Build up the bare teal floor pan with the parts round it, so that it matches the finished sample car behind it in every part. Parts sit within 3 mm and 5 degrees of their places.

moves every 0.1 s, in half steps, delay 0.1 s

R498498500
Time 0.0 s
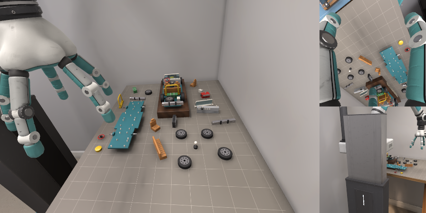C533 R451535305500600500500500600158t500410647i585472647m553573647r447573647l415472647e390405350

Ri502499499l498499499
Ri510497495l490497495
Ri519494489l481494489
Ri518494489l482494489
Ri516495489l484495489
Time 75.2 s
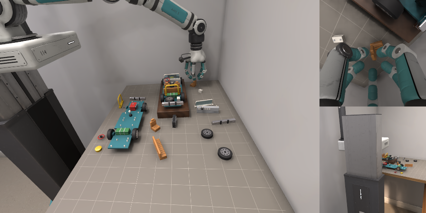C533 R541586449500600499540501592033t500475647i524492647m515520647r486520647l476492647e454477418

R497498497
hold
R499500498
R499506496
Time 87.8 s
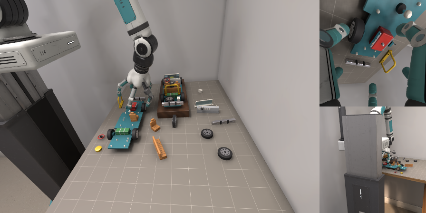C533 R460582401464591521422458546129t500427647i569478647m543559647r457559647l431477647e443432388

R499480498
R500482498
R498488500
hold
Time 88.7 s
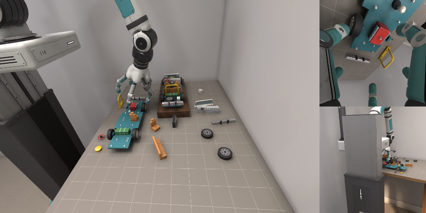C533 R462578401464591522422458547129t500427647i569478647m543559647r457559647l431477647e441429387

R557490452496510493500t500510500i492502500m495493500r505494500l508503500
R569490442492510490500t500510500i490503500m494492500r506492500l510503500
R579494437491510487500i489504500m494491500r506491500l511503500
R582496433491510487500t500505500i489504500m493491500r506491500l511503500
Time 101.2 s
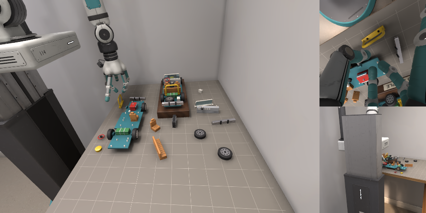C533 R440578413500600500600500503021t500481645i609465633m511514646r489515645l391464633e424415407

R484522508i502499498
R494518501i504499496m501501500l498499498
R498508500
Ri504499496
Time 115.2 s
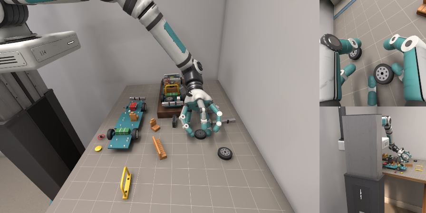C533 R525590343499554416501584554078t500454646i542486646m529538647r471537647l457486647e460478393

Rt500504499i494502499m495495498r505495498l506502499
Rt500508498i488504497m491489496r508489496l512504497
R498498500t500511498i484505496m489485495r511485495l516505496
R498492500t500498501i504499501m499501500r501501500l496499501
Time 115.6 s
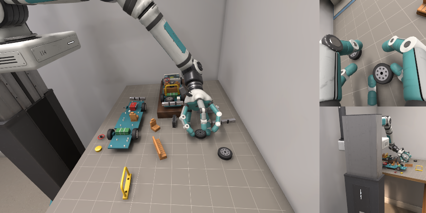C533 R525591343499554416500584554067t500460645i536489645m527533646r473532646l464489645e460478393

R496480499m499506502r501506502
R494468501m500508502r500508502
R480456507503500497500m498505501r502506501
R460452519506500491500
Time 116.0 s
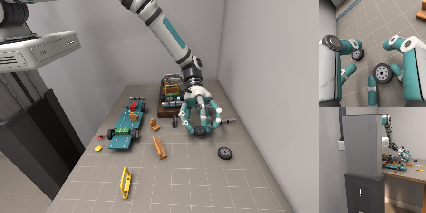C533 R524586344499555416501584555074t500456647i541487646m528536647r472536647l459487647e459475393

R437452532513504480500m497502500r503502500
R418458544519512472500r503500499
R406468548523518464500m497500499
R404476547526522461500m497499499r503499499
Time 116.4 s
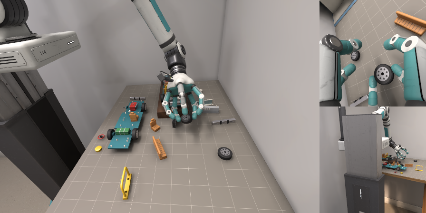C533 R510577352506563422517576563076t500456647i542487646m527539647r473538647l458487647e454453395

R406482548528526461500m496498499r504498499
R408486548529530464500m496497499
R408490548533534465500r504497499
R409494546535536467500m496497499
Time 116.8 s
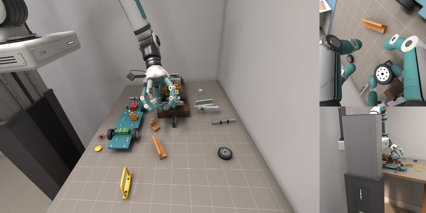C533 R490574363512575435549552570075t500456647i542487646m527538647r473538647l458487647e444434398

R409496546534540471500
R411500547533542473500m495497499r505498499
R413502545534546477500
R413504545536548480500r505498500
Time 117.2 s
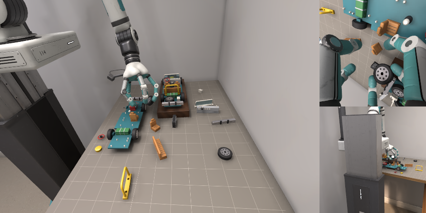C533 R471574374514586451577521560073t500456647i542487646m527536646r473536646l458487647e435423400

R413506545535550484500m495498500
R413510545533550489500r505498500
R417516546532552493500m494498500r505498499
R417522546532552497500m494499499
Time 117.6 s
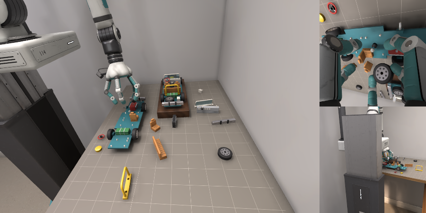C533 R452576385509595470595500530072t500456647i542487646m527535647r473536647l458487647e428416400

R419528545528552505500m494499499r506498499
R425534540522546509500
R443544532516532512500
R460548523509518513500
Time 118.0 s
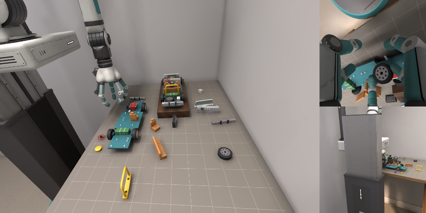C533 R435582395498599485600501495072t500456647i542487646m527535647r473535647l458487647e429418402

R481544512504508507500
R495534503503502505500m494500499r507499499
R500518498
hold
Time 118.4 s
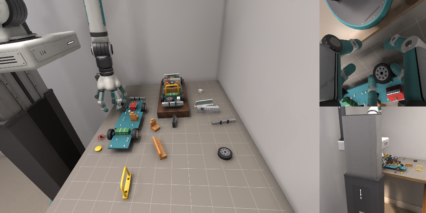C533 R432591398492599489599507489072t500456647i542487646m527535647r473535647l458487647e437426405

R499500498m493500498
hold
Rr507500498
hold
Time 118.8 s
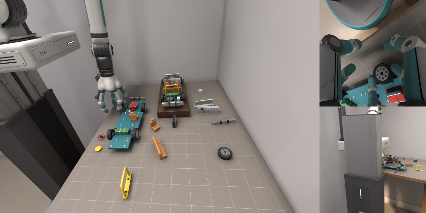C533 R432591398491599489599507490072t500456647i542487646m527536646r473535647l458487647e438427405

Rm493499499
R502496499
R507494498500500498500m492499499r508499499
R509494498
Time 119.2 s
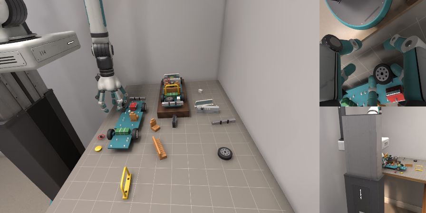C533 R432591398492599489599507490073t500456647i542487646m527536646r473536646l458487647e438427405

R507498498
R503502497
R499504498m492498499
R497504497
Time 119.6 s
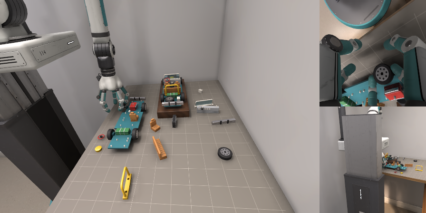C533 R434591398492599489599507490073t500456647i542487646m526536646r473536646l458487647e438427404

R497506497
R499506498m492498500r509499500
R499506498
R500502498
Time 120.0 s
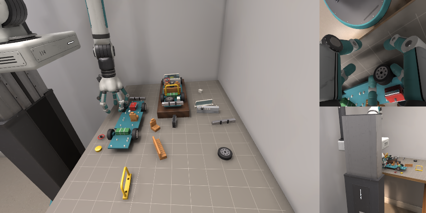C533 R434592398492599489599507490073t500456647i542487646m526536647r473536647l458487647e439428404

R500500498500500500500m492498499
R505498497r509499498
R507498498
R511498496m492498498r510499498
